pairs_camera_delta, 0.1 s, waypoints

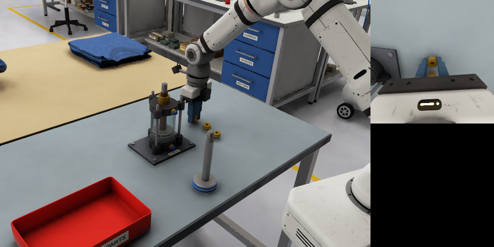R 29 -20 1221, -6 86 50, 58 -38 72, 25. Camera 611, 7 -86 -50

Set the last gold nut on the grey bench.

position x=+0 y=+5 z=+3 rotation rx=-0.6 ry=+8.2 rz=+4.7 grip=-25
